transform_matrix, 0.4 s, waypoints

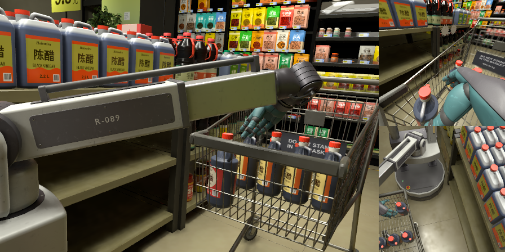R 611 -250 796, -28 49 -83, 91 41 -6, 93, tips 15 -10 122, 21 103 119, 4 105 123, -13 105 119, -28 101 98. Camera -180 -579 966, 82 54 -19, 56 -82 7
matrix: -0.312 0.909 -0.276 0.611 0.769 0.412 0.489 -0.250 0.558 -0.059 -0.828 0.796; gripper: 0.093; thumb: 0.015 -0.010 0.122; index: 0.021 0.103 0.119; middle: 0.004 0.105 0.123; ring: -0.013 0.105 0.119; little: -0.028 0.101 0.098

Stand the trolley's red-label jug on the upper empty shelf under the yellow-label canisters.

matrix: -0.313 0.909 -0.275 0.612 0.768 0.413 0.489 -0.257 0.558 -0.058 -0.828 0.789
